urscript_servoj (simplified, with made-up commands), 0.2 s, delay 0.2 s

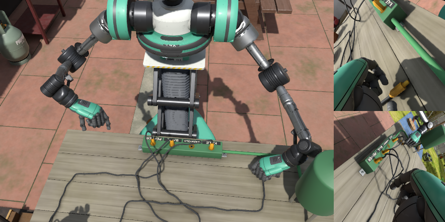R joints 22 50 -1 111 -89 91 106, 480 -257 178, 28 7 -96, -11 99 4, 54, tips 15 0 124, 15 94 125, 6 44 74, -10 40 66, -21 39 60. L joints 35 43 -11 64 81 -91 -103, 543 393 19, 16 1 -99, 2 100 1, 18, tips 17 -24 106, 17 -70 108, 6 -43 74, -10 -40 66, -21 -40 60. Torso joints 280. Base. Camera 1066 112 1035, -62 -10 -78, -11 99 -4
right: servoj([0.3889, 0.8715, -0.0104, 1.9373, -1.5464, 1.5892, 1.8486])
right: rq_move(111)
right: set_thumb([0.015, 0.000, 0.124])
right: set_index([0.015, 0.094, 0.125])
right: set_middle([0.006, 0.044, 0.074])
right: set_ring([-0.010, 0.040, 0.066])
right: set_little([-0.021, 0.039, 0.060])
left: servoj([0.6152, 0.7572, -0.1890, 1.1184, 1.4079, -1.5862, -1.8049])
left: rq_move(208)
left: set_thumb([0.017, -0.024, 0.106])
left: set_index([0.017, -0.070, 0.108])
left: set_middle([0.006, -0.043, 0.074])
left: set_ring([-0.010, -0.040, 0.066])
left: set_little([-0.021, -0.040, 0.060])
set_torso([0.280])
set_base([0.000, 0.000, 0.0000])

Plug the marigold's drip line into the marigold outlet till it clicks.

right: servoj([0.3880, 0.8735, -0.0081, 1.9371, -1.5480, 1.5889, 1.8489])
right: rq_move(109)
right: set_thumb([0.015, -0.001, 0.125])
right: set_middle([0.006, 0.044, 0.075])
right: set_little([-0.021, 0.039, 0.059])
left: servoj([0.6248, 0.7543, -0.1917, 1.1080, 1.4047, -1.5867, -1.8062])
left: rq_move(207)
left: set_middle([0.007, -0.043, 0.074])
